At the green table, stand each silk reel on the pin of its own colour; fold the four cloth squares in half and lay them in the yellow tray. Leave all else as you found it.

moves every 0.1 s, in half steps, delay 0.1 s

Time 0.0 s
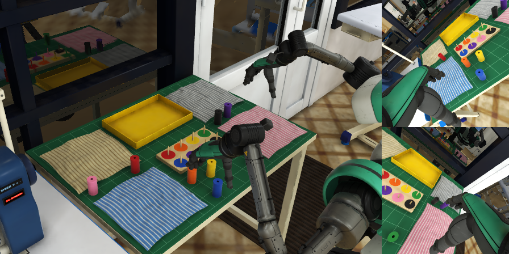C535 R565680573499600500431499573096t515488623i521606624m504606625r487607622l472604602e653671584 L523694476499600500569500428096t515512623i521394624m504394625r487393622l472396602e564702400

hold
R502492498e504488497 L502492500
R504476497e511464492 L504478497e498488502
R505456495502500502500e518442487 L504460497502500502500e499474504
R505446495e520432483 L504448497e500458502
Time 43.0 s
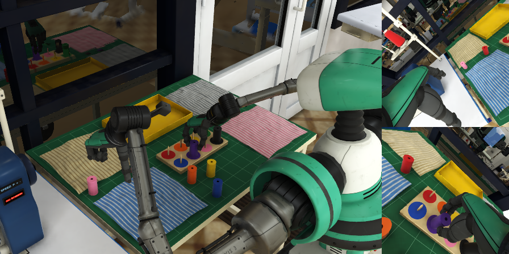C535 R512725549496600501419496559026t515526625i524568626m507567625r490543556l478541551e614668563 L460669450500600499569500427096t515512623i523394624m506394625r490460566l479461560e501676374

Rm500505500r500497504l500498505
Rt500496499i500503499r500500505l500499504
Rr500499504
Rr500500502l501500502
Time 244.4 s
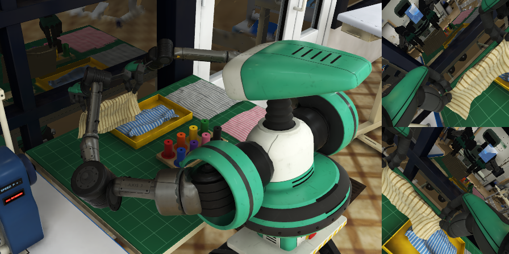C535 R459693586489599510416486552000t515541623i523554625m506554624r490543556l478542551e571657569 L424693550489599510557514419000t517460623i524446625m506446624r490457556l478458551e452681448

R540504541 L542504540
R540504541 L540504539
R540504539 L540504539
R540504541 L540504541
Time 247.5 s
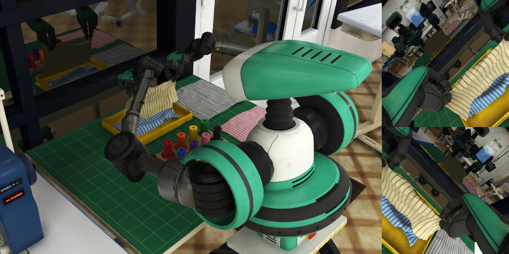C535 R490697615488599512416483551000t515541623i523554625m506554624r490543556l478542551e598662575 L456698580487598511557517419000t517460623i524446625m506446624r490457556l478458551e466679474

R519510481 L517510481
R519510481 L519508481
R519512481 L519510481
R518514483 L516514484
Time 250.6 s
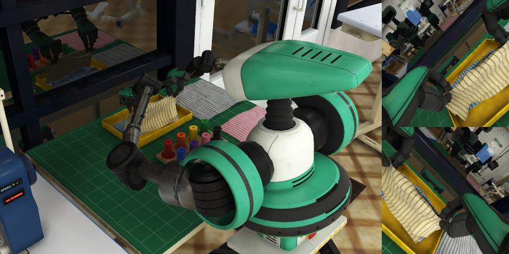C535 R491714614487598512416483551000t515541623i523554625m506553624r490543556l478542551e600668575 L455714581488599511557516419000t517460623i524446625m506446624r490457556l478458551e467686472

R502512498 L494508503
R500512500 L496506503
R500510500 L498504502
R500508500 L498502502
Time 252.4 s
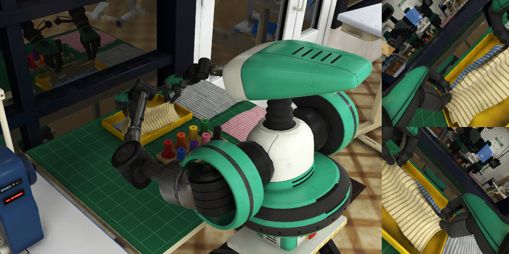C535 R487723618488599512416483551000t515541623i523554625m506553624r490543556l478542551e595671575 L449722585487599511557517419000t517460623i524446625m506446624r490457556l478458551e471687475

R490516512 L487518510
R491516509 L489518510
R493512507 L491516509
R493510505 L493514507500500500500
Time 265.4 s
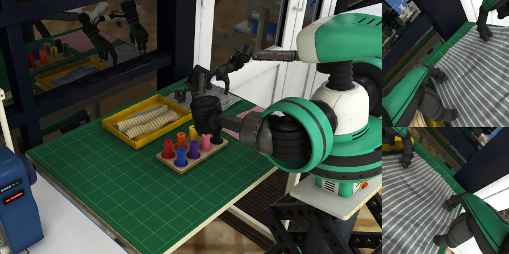C535 R538736667499600500416499553063t515508625i523586626m507586625r490541557l478541552e636675622 L503737632500600501558501419066t515491624i524411626m506409625r490460565l479461558e520680527

Rt500504500i500498500r499502499 Lt500494500i500504500m500506500r500500497l501499497
Rt500502500r499501501l500500501 Li500504500m500505500r500500497
Rr500500503l500499503 Lr500500497l500500498
Rt500501500l501499503 Lm500503500r500499498l500499498
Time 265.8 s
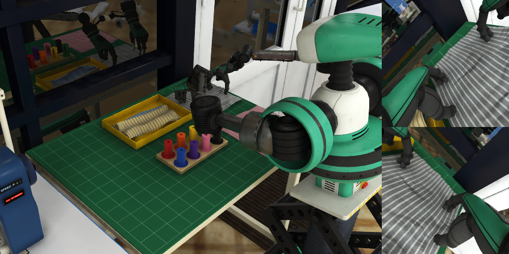C535 R538736667499600500415499553061t515509625i523585626m507585625r490542558l478541553e636675622 L503737632500600501558501419056t515486624i524416626m506414625r490460561l479460555e520680527

Ri500501500r500499503l501499503 Li500501500m500503500l500499500
Rr500499503l501499503 Lr500500501l500500501
Rt501500500m500499500 Lt500501500i500501500r500500502l500501502
Rr500500502l500500502 Lr500500502l500501502
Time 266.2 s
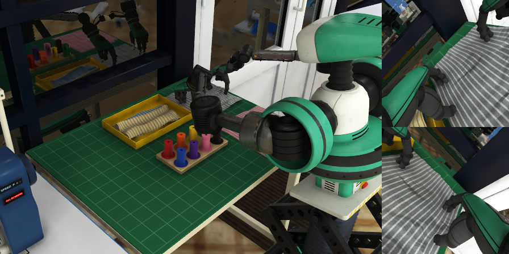C535 R538736668499600500415499553062t515509625i523586626m507585625r490541562l479539557e636675622 L503737632500600501558501419054t515486624i524417626m506416625r491459562l479460556e520680527

Lm500502500r500500502
Rr500500501 Ll500500501
L500502500l500500501
Rr500499501l500500501 Lr500500501
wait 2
Rt500504500i500499500m499498500
Rt501508500i500497500m499496500r500501498l501500498 Ll501500501
Rr500500497
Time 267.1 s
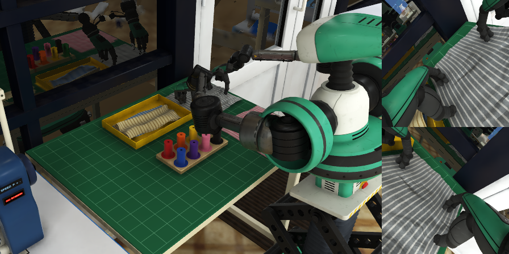C535 R538736667499600500415499553061t515509625i523585626m506585625r490540564l478540558e636675622 L503737632500600501558501419054t515486624i524417626m506417625r491459564l478461558e520680527

Rt501508499i500497499m500495499r500500497l501501498 Lr499500501
Rt501508499i500496499m500495499r500500497l501500498
Rt500508499i500496500m500495499r500500497l500500498
Rt500497500i500501501m500503501r500500502l500500503
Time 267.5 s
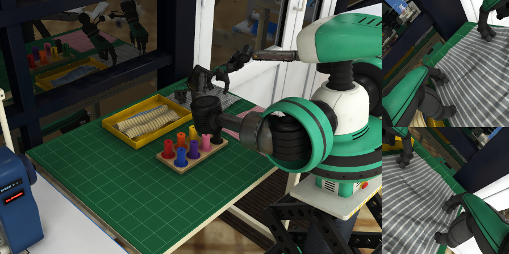C535 R538736667499600500415499553051t515514624i523580625m506579625r490540561l479540555e636675622 L503737632500600501558501419054t515486624i524417626m506416625r490459565l479461559e520680527

Rm500504501
Rt500495500i500503500r500500503l500500503
Rt499495500i501503499r500500502l500500502
Ri501503499r500500502l500499501
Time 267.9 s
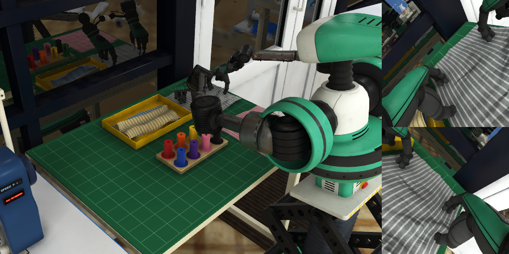C535 R538736668499600500416499554055t515512624i523582625m506581625r490540564l479540558e636675622 L503737632500600501558501419054t515486624i524417626m506416625r490459565l479461559e520680527

R500500500i500502500m500502500r500500502 L500500500
Ri500500501r500500502
hold
Ri500499500
hold
Rt500499500
Rt500505500i500495500m500495500
Lt500502500m499500500
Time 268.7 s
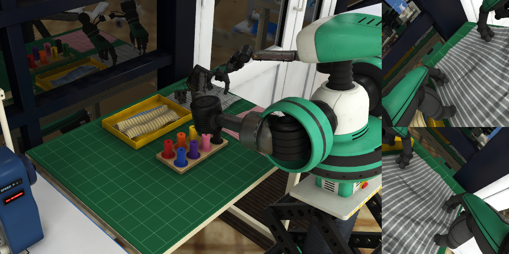C535 R538736668499600500416499554057t515510624i524581625m506582625r490540566l479539559e636675622 L503737632500600501558501419054t515487624i524417626m506417625r490459565l479461559e520680527

Rt500505500i500495500m500495500 Lt500503500i500499500m500499500r500500501l500500501
Rt500505500 Lt500504500
Rt500503500m500499500
Rt501507500i500496500m500497500r500500498l500500499
Rt501509499i499495499m500496499r500500497l501500497
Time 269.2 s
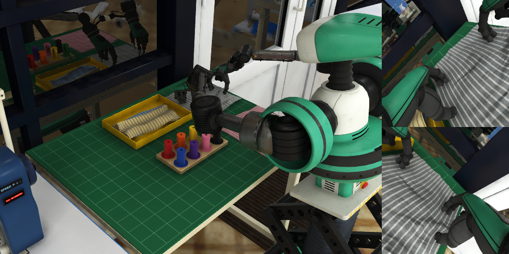C535 R538736667499600500416499554048t515514624i524577625m506577625r490540566l479539559e637675622 L503737632500600501558501419058t515490624i524417626m506416625r490459566l479461560e520680527

Rt501509499i499495499m500495499
Rt500507499i500496499r500500497l501501497
Rt499496501i501504501m500503501r500500502l500500502
Rt499493501r500500502
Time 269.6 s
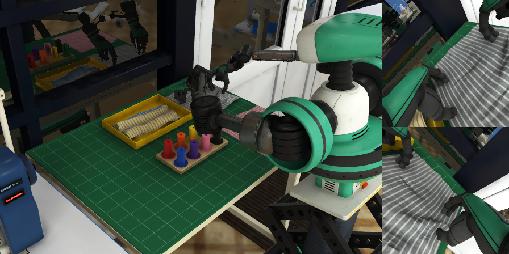C535 R538737668499600500416499554035t516522624i523571624m506572624r490540562l479540556e636675622 L503737632500600501558501419059t515490624i524416626m506416625r490459566l479461560e520680527

Rt499493501l500500503
Rt500494500r500500502
R500500500l500500501
Rt500496500 Lm500499500
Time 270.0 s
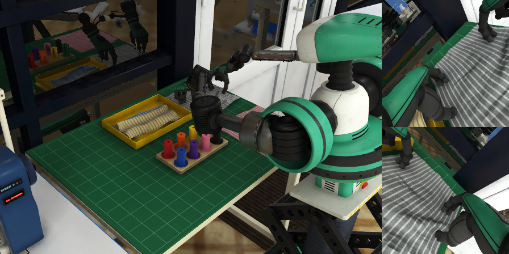C535 R538736668499600500416499554045t515516624i524576626m506576625r491540566l479539559e636675622 L503737632500600501558501419059t515490624i524416626m506416625r490459566l479461560e520680527

hold
Rt500505500i500494500m500495500 Lt500495500i500505500m500505500
hold
Rt500506500m500495500 Lt500498500i500500499m500501500
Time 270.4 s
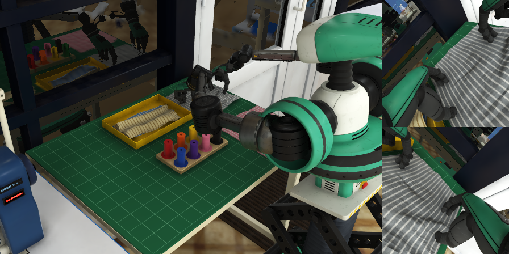C535 R538736668499600500416499554043t515516624i524573626m506574625r491540566l479539560e636675622 L503737632500600501558501419055t515489624i524419626m506418625r490459566l479461560e520680527

R500500500t500505500 Lt500494500i500502500m500503500r500500499l500500499
Rt500505500 Lt501490499i500504499m500504499r500500497l500500497
Rt500502500i499497500m500499500 Ll501500497
Rt501506499i499495499m500496499r500501498l500500499 Lt500493499i500504499m500504499r500500497
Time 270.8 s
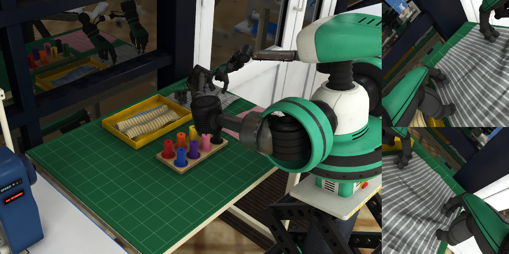C535 R538736668499600500416499554035t515521625i524570626m506571625r491540566l479539560e636675622 L503737632500600501558501419043t515481624i524423625m506422625r490459564l478461558e520680527

Rt501509498i499493498m500494498r500500497l501500497 Lt499506501i500498501m500498501r500500502l500500502
Ri500495499m500495499 Li500497501r500500502l500500502
Rt499499501i501505501m500503501r500500502l500500501
Rt499496501r499500502 Lt500505500r500500502l500500501
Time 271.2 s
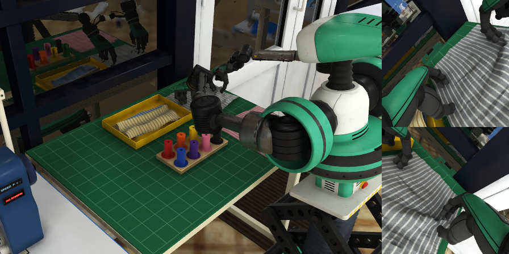C535 R538736668499600500416499554021t516528623i523564624m506565624r491540564l479539557e636675622 L503737632500600501558501419045t515483624i524422625m506422625r490459564l479461559e520680527

Lt500504500
hold
Rt500498500
L500498500t501503500i500498500m500496500
Rt500498501 L500496500t501510500i500492500m500490500
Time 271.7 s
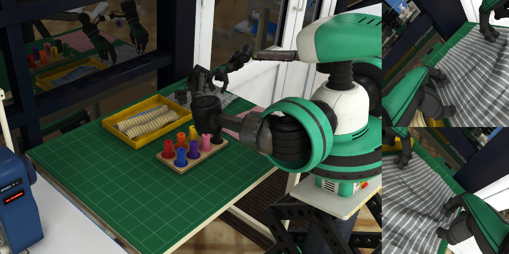C535 R538736668499600500416499554031t515524624i524570626m506570625r490540566l479539559e636675622 L503737632500600501558501419049t515486625i524421625m506422625r490460566l478461559e520680527

L500494500t501512499i500490500m500487500
L498492498500498500500t500507500m500493500
L497494496500496500500t499502500
L497496496500496500500t499499500
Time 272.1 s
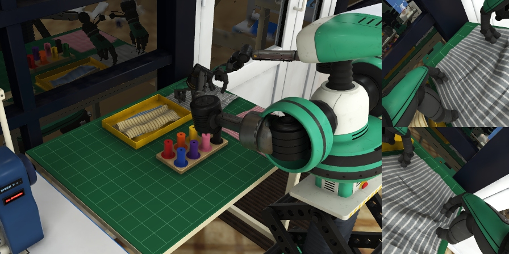C535 R538736668499600500416499554031t515524625i524570626m506570625r490540566l479539559e636675622 L503736632500600501559501420071t515497624i524411625m506410625r490460566l478461559e519680527

L497498496500496500500t500499500
L495498497500496500500
L495500497500496500500
Rt500498500 L497500496500494500500
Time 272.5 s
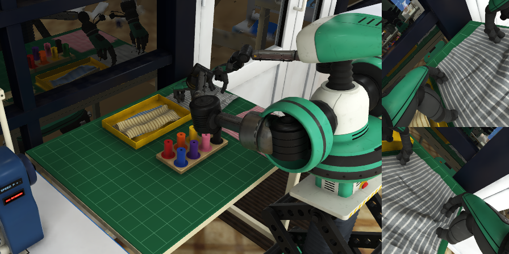C535 R538736668499600500416499554031t515524625i524570626m506570625r490540566l479539559e636675622 L502736631500600501561501421070t515496624i524411625m506410625r490460566l478461559e519680526

L497500496
L500502498500498500500
Rt500498500
L502504500
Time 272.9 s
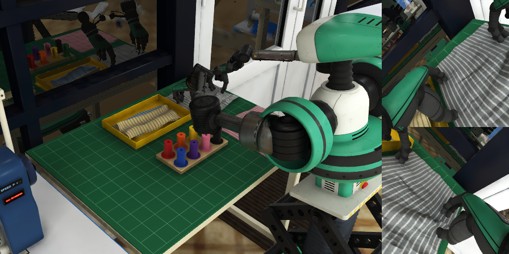C535 R538736668499600500416499554031t515524624i524570626m506570625r490540566l479539559e636675622 L502736630500600501564501423070t515496624i524411625m506410625r490460566l478461559e519680526

L500504500
L500504500
L500502500
hold
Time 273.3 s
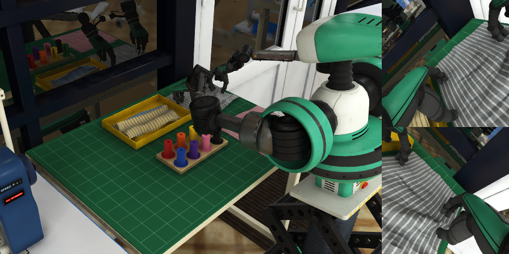C535 R538736668499600500416499554032t515523624i524570626m506570625r490540566l479539559e636675622 L502737630500600501563501423070t515496624i524411625m506410625r490460566l478461559e519680526

hold
Rt500499500
Lm500501500
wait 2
Ri499499500 Lt500495500i500505500m500505500
hold
Lt500495500i500505500m500505500
Lt500497500i500501500m500502500
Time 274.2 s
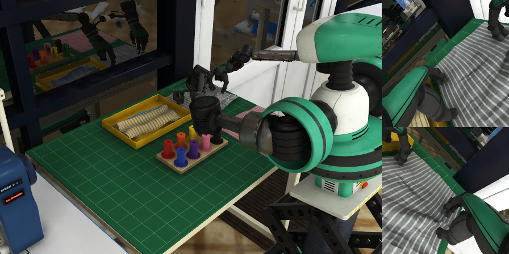C535 R538736668499600500416499554032t515523624i523570626m506570625r490540566l479539559e636675622 L502737630500600501563501423061t515491624i524416625m506414625r490460566l478461559e519680526

Ri500500499 Lt500492500i500503500m500504500r500500498l501500498
Lt500491500i500504500m500505500r500500497
Lt500492500i500505500m500505500r500500497l501499497
Li500504500m500505500r500500497
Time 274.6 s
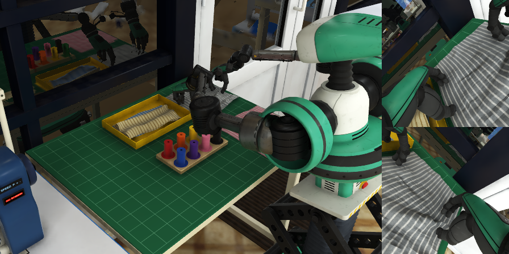C535 R538736668499600500416499554031t515523624i523569625m506570625r490540566l479539559e636675622 L502737630500600501563501423050t515484624i524420625m506418625r490460564l479461558e519680526

Rt499500500i500500501 L500502500i500503500m500504500r500500497l500500498
Li500503500m500504500r500500497l500500498
Lr500499498
L500500498500500502500r500499500l500500501
Rt500500501 L502500498503500504500i500501500m500503500r500500502
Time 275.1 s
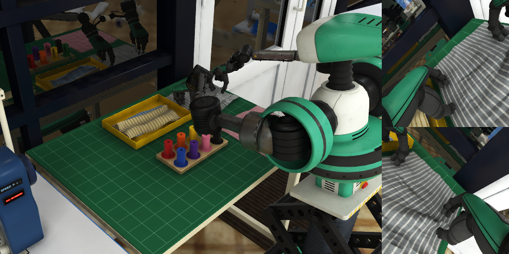C535 R538736668499600500416499554031t515524624i523570626m506570625r490540566l479539559e636675622 L502737631500600501563501423043t515482624i524424626m506422625r490459560l479460554e519680526

Ri501500500 Ll500500502
L498500502i500501500r500500502
Rt500499500 Lt500506500i500495500m500496500r500500502l500500502
L497502505t500510500i500492500m500492500r500500502
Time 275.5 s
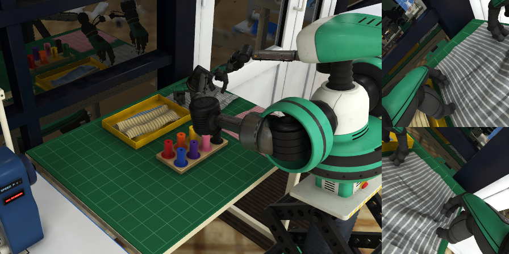C535 R538736668499600500416499554031t515524625i524570626m506570625r490540566l479539559e636675622 L502737631498600502563503423042t515482624i524425626m506425625r490459563l478460557e519680526

L497502505t500510500r500500502l500500502
L498500502t500509500r500500502
L498500502t500508500m500499500
Rt500499499 L496500503l501501501
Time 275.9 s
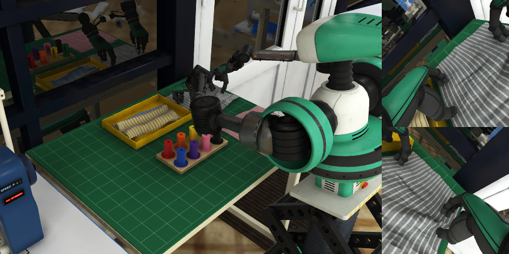C535 R538736668499600500416499554031t515524625i524570626m506570625r490540566l479539559e636675622 L501737631498600502563502423059t515491624i524417626m506417625r490459565l478460559e520680527

L497500505
hold
L498500502t499501500
Rt500500501i499500500 Lt500499500
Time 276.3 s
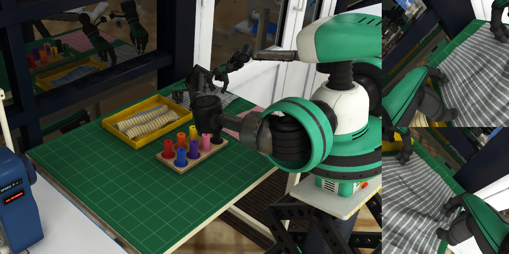C535 R538736668499600500416499554032t515523624i524570626m506570625r490540566l479539559e636675622 L500737632498600502563502423061t515494624i524417626m506417625r490459566l479461560e520680527

hold
Rt500501500 Lt500497500
Lt500496500
hold
Lt499495500
hold
Lt500495500
Ri501500499
hold
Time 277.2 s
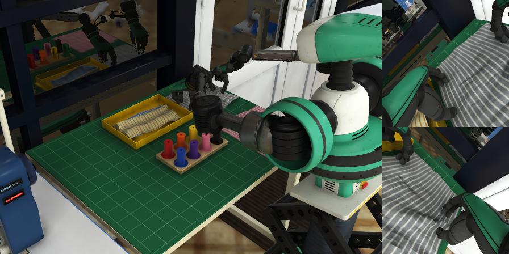C535 R538736668499600500416499554031t515523624i524570625m506570625r490540566l479539559e636675622 L500737632498600502563503423057t515489624i524417626m506417625r490459566l479461560e521680527

Rt500500501
Ri500500501
L498500502
hold
L499500504
L497500505
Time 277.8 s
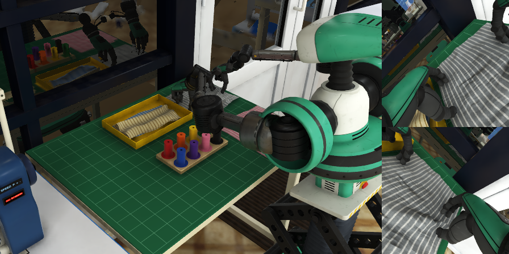C535 R538736668499600500416499554031t515524625i524570626m506570625r490540566l479539559e636675622 L500737632498600502563503423056t515489624i524417626m506417625r490459566l479461560e521680528

Rt500500499
L496500503
hold
L498500502
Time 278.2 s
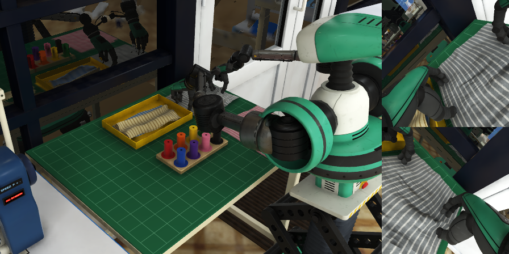C535 R538736668499600500416499554031t515524624i524569626m506570625r490540566l479539559e636675622 L499737633498600502563503423056t515488624i524417626m506417625r490459566l479461560e522680529

Lt500499500
Ri500501499
hold
hold
L498500500t501500500
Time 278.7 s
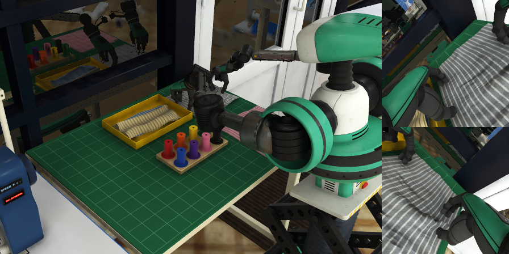C535 R538736668499600500416499554032t515523624i524570625m506570625r490540566l479539559e636675622 L499737633498600502563503423056t515489624i524417626m506417625r490459566l479461560e522680529

L496500503
L497500505
L499500504
Rt500501501 L499500504
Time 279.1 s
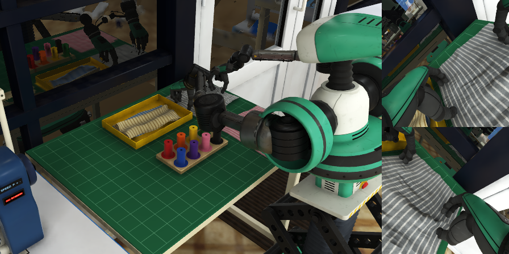C535 R538736668499600500416499554032t515523624i524570625m506570625r490540566l479539559e636675622 L499737634498600502563503423057t515490624i524417626m506417625r490459566l479461560e523680530

Lt500499500
L498500502
L497500505
L497500505
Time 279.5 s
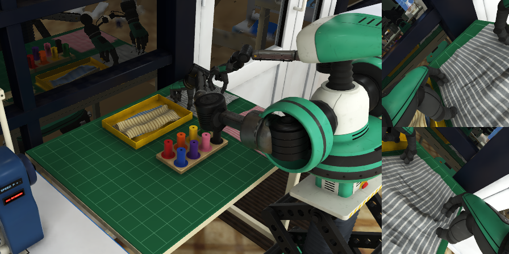C535 R538736668499600500416499554031t515524625i524570625m506570625r490540566l479539559e636675622 L498737635498600502563503423057t515490624i524417626m506417625r490459566l479461560e524680531

L497500505t499498500
Rt500500499
L498500502
hold
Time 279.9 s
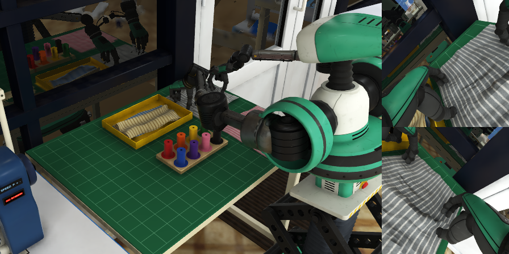C535 R538736668499600500416499554032t515524624i524570625m506570625r490540566l479539559e636675622 L498737635498600502563503423057t515489624i524417626m506417625r490459566l479461560e525680531

L498500500
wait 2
L498500502
Lt500499500
L497500505
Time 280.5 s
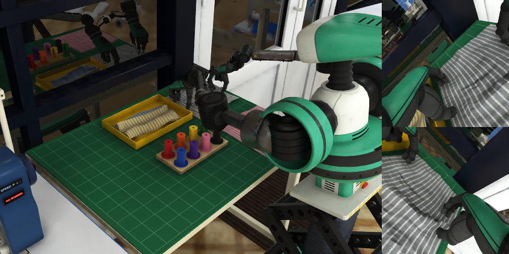C535 R538736668499600500416499554032t515523624i524570625m506570625r490540566l479539559e636675622 L497737636498600502563503423057t515489624i524417626m506417625r490459566l479461560e525679532

L497500505
Rt501501500 L497500505
L497500505t501498500
hold
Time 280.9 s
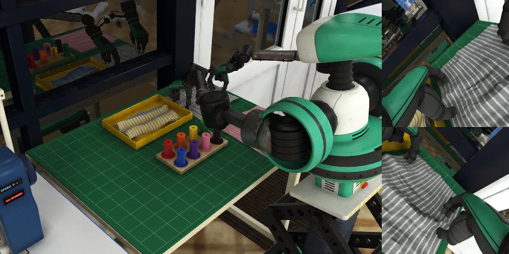C535 R538736668499600500416499554032t515524624i524570625m506570625r490540566l479539559e636675622 L497737636498600502563502423057t515490624i524417626m506417625r490459566l479461560e527679533

L496500503
L497500505
L497500505
L499500504
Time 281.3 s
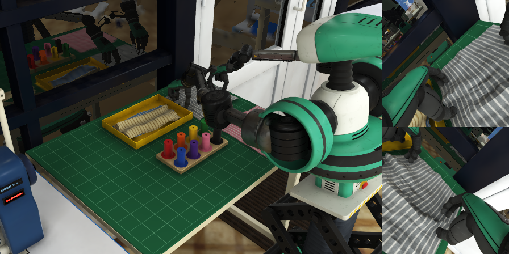C535 R538736668499600500416499554031t515524624i524570625m506570625r490540566l479539559e636675622 L496737637498600502563503423057t515489624i524417626m506417625r490459566l479461560e528679534

L498500502
Rt500500501 L498500502
hold
hold
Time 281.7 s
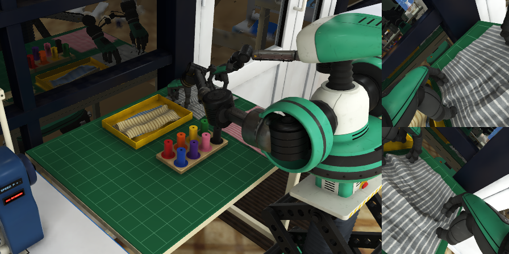C535 R538736668499600500416499554031t515524625i524570625m506570625r490540566l479539559e636675622 L496737638498600502563502423057t515489624i524417626m506417625r490459566l479461560e530679535

hold
L498500502t500499500
R498500500 L496502503
R496500503t500500499 L496500503
L497500505t499498500
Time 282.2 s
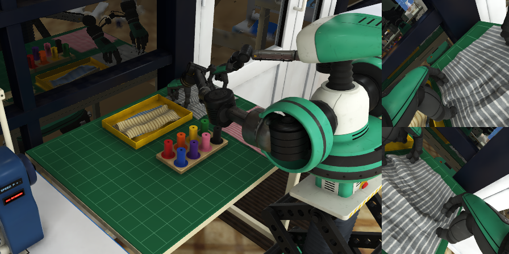C535 R538736668499600500416499553032t515524625i524570625m506570625r490540566l479539559e636675622 L495737638498600502563503423057t515490624i524417626m506417625r490459566l479461560e531678536

R496502503 L495502505
L497500505
R498500502 L497500505
R496500503 L497502505502500502500
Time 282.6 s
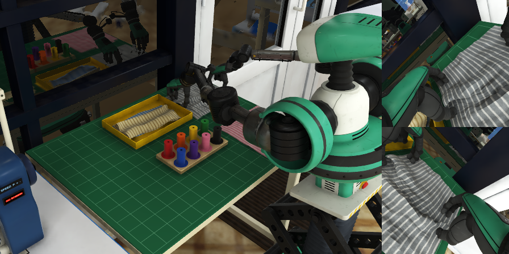C535 R537736668499600500416499554032t515523624i524570625m506570625r490540566l479539559e635676622 L495737639498600502564502423058t515490624i524417626m506417625r490459566l479461560e533678538

Rt499501500 L495500505
R496500501 L495500505
R496500503 L497502505t500497500e546488526
Rt500502500 Le555484528
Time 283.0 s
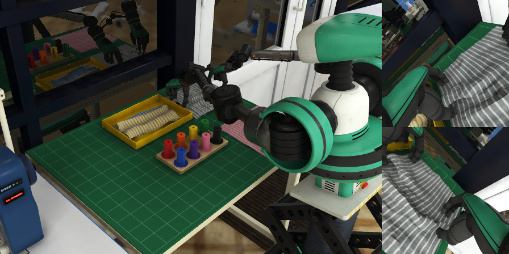C535 R537736668499600500416499554032t515523624i524570625m506570625r490540566l479539559e634676622 L494737640498600502564503423058t514490624i524417626m506417625r490459566l479461560e537677540

R498500502 L502504500t501498500e537490519
Rt500501500 Le515500506
hold
R498500500
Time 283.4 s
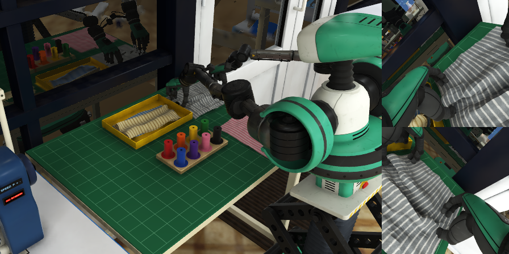C535 R536736669499600500416499553032t515524624i524570625m506570625r490540566l479539559e634676622 L494737640498600502563503423056t514488624i524417626m506417625r490459566l479461560e544675543

Lt502499500
hold
Rt501503500i500499501m500497500 L498502500t501497500i500503500m500503500
R498500502t500505500i500497501m500495500 L498500502t501495500i500508500m500505500e459512482
Ri500496500 L504502497i500505500m500505500e424520463
